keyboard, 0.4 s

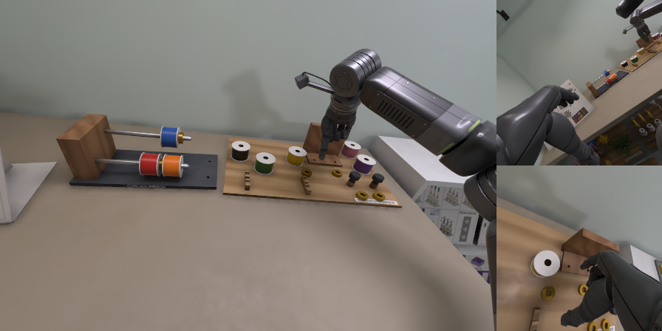R 249 281 500, 1 98 -19, 39 17 90, 61, tips 15 -5 124, 15 98 125, 6 44 74, -9 40 66, -22 39 59. L -323 105 -181, 2 87 50, -3 50 -87, 96, tips 15 12 123, 21 -106 124, 4 -106 125, -13 -107 122, -28 -104 102. Base. Head -24 20. Camera 1171, 8 59 81, 99 -13 0

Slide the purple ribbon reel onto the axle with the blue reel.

R> d73 f5 w19 k1 e3 l16 x1
